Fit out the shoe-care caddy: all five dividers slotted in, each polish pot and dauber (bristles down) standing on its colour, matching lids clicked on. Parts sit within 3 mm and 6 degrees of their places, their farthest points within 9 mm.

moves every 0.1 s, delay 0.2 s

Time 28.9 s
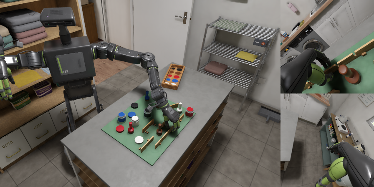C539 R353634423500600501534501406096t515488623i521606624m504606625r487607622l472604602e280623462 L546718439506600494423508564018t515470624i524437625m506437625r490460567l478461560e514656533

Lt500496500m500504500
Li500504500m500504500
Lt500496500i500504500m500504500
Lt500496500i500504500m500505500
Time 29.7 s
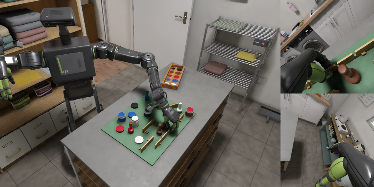C539 R353634424500600501534501406096t515488623i521606624m504606625r487607622l472604602e280623462 L546718439506600494423508564003t515463625i524445625m507446626r490460567l478461560e514656533

Lt502478491i497509496m499512494r500500497l501500497
Lt504465482i496515492m498517491
Lt505463480i496517491m498518490r500500497
L499497500i495518491m497519489r500500497l501500497
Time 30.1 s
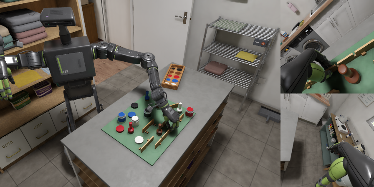C539 R353634423500600501534501406096t515488623i521606624m504606625r487607622l472604602e280623462 L546718439506600494423508564000t515462624i524447625m507447625r490460565l479461558e514656533

L499489500r500500497
L499479501r500500497
L499467501t505464480r500500497l500500498
L500458502e502485505
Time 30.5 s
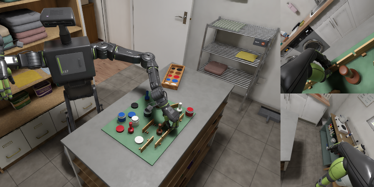C539 R353634423500600501534501406096t515488623i521606624m504606625r487607622l472604602e280623462 L546716438506600494423508564000t515461624i525447625m507447625r490460561l479461555e514656533

L501455511r500499497l500500498e504482510
L503457522501499500500e504485520
L504471536501497500500e505491533
L507486547500497500500r499499499l500499499e505494542
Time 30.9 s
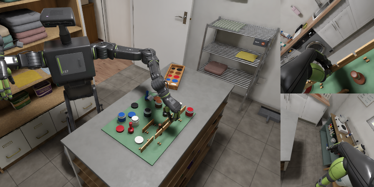C539 R353634423500600501534501406096t515488623i521606624m504606625r487607622l472604602e280623462 L547699441506600494423508563000t515461624i525447625m507447625r490460558l479461553e515650536

L508497553500497501500
L508498553501497501500
L507499553501497501500r500499499l500499499
L507499552501497500500
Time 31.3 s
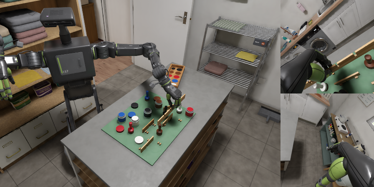C539 R353634424500600501534501406096t515488623i521606624m504606625r487607622l472604602e280623462 L550693462506600495420508560000t515461624i525447625m507447625r490459557l479460552e517647553

L507499553501496500500
L507498553501496500500r500499499l500499499
L507498553501497501500
L507499552500497501500
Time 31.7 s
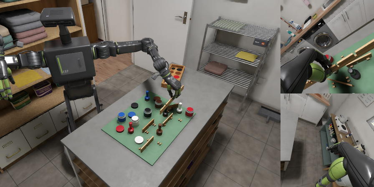C539 R353634424500600501534501406096t515488623i521606624m504606625r487607622l472604602e280623462 L554693485507600497417507555000t515461624i525447625m507447625r490458556l478459551e514646573

L507499553500497500500
L507498552501497500500e479500537
L507498552501497501500e477502535
L507499552501497501500e476502532
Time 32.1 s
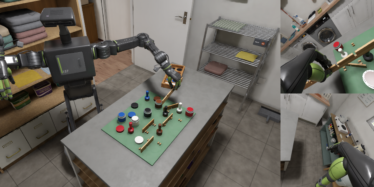C539 R353634424500600501534501406096t515488623i521606624m504606625r487607622l472604602e280623462 L558693508506600497415507552000t515461624i525447625m507447625r490457556l478458550e506645592

L507499553501496500500
L507499553501496500500
L507498552501497501500
L508498551501497501500
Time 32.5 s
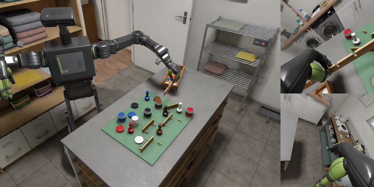C539 R353634424500600501534501406096t515488623i521606624m504606625r487607622l472604602e280623462 L561693531506600499412506547000t515461624i525447625m507447625r490457556l478458550e496645606

L508499552501496500500e477503519
L507500552500496500500
L507501551500497500500
L507503552501497500500t506464480i494518491
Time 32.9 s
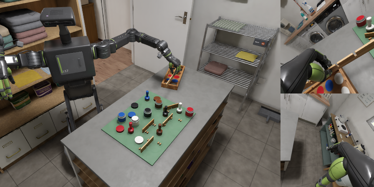C539 R353634424500600501534501406096t515488623i521606624m504606625r487607622l472604602e280623462 L565693554505600500410505542000t515461624i525447625m507447625r490457556l478458550e485645615

L507507551501497500500
L507511548501497500500e488509507
L507516542501497500500e492514504
L505521534e496512502
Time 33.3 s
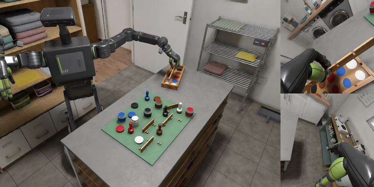C539 R353634424500600501534501406096t515488623i521606624m504606625r487607622l472604602e280623462 L569696577505600501408504538000t516461624i523446625m507447625r490457556l478458550e477646621

L503521521500498500500e497509501
L501519511
L500512504
L499507500
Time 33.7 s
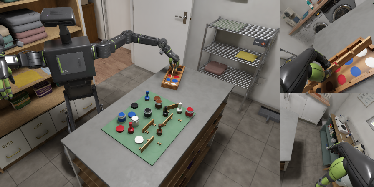C539 R353634424500600501534501406096t515488623i521606624m504606625r487607622l472604602e280623462 L571705589504600501407504535000t516461624i522446625m506448625r490457556l478458550e475651622

hold
L499499499
hold
hold
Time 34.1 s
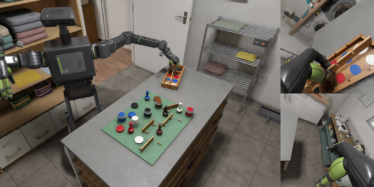C539 R353634424500600501534501406096t515488623i521606624m504606625r487607622l472604602e280623462 L571708590504600501407504535000t516461624i522446625m506448625r490457556l478458550e475653622

hold
hold
L499499498
L499499497
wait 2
Lt505465480
hold
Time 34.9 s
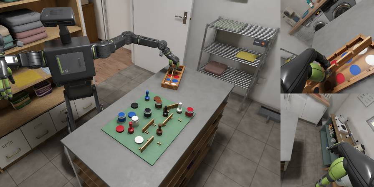C539 R353634424500600501534501406096t515488623i521606624m504606625r487607622l472604602e280623462 L571708590504600501406504535000t516461624i522446625m506448625r490457556l478458550e475653622

L500500499500503499500
L501502499500507498500
L501504499500508497500
L500505499
L499504498t504465481
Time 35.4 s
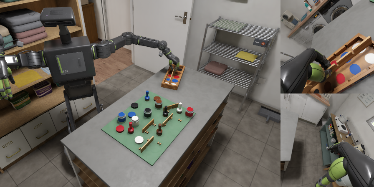C539 R353634424500600501534501406096t515488623i521606624m504606625r487607622l472604602e280623462 L571709590506600501409506541000t516461624i522446625m506447625r490457556l478458550e475655622

L498501496
L498500495499500501500
L499502498498500501500
L499504499498500501500
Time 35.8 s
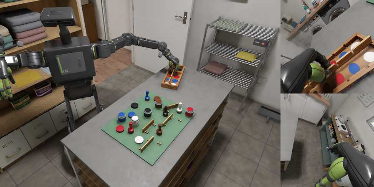C539 R353634424500600501534501406096t515488623i521606624m504606625r487607622l472604602e280623462 L571711589507600500410507543000t515461624i522446625m506448625r490457556l478458550e474656622

L499504500498500501500
L499502500
L499501500
hold
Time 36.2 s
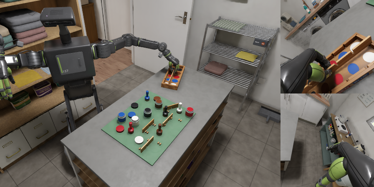C539 R353634424500600501534501406096t515488623i521606624m504606625r487607622l472604602e280623462 L571713589506600497410507543000t515461624i522446625m506447625r490457556l478458550e475658621

hold
L499500499
L499502499501500500500
L499504499502500500500
L498506499503500500500
L498507499
